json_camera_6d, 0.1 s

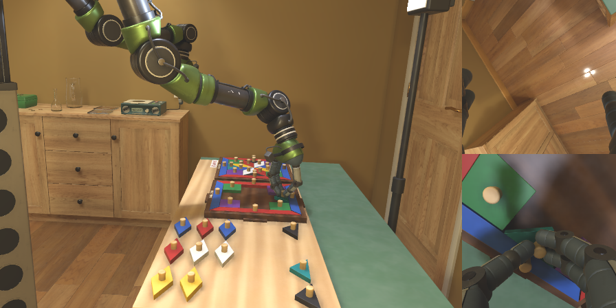R 146 102 1107, -8 94 34, -71 -29 65, 4, tips 0 -13 145, 12 5 145, -12 11 146. L -159 -261 1646, 30 78 56, -63 60 -49, 126, tips 0 75 145, 12 -74 147, -12 -74 147. Base. Camera 427, 4 -97 -25
{"right": {"position": [0.146, 0.102, 1.107], "rotation": [-0.704, 0.183, -0.686, -0.705, -0.292, 0.646], "gripper": 0.004, "thumb": [0.000, -0.013, 0.145], "index": [0.012, 0.005, 0.145], "middle": [-0.012, 0.011, 0.146]}, "left": {"position": [-0.159, -0.261, 1.646], "rotation": [0.714, 0.204, -0.670, -0.633, 0.598, -0.492], "gripper": 0.126, "thumb": [0.000, 0.075, 0.145], "index": [0.012, -0.074, 0.147], "middle": [-0.012, -0.074, 0.147]}, "base": [0.000, 0.000, 0.000]}

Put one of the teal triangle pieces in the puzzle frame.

{"right": {"position": [0.147, 0.106, 1.107], "rotation": [-0.704, 0.183, -0.686, -0.705, -0.292, 0.646], "gripper": 0.000, "thumb": [0.000, -0.009, 0.143], "index": [0.012, 0.005, 0.145], "middle": [-0.012, 0.005, 0.144]}, "left": {"position": [-0.159, -0.261, 1.646], "rotation": [0.714, 0.204, -0.670, -0.633, 0.599, -0.491], "gripper": 0.126, "thumb": [0.000, 0.075, 0.145], "index": [0.012, -0.074, 0.147], "middle": [-0.012, -0.074, 0.147]}, "base": [0.000, 0.000, 0.000]}
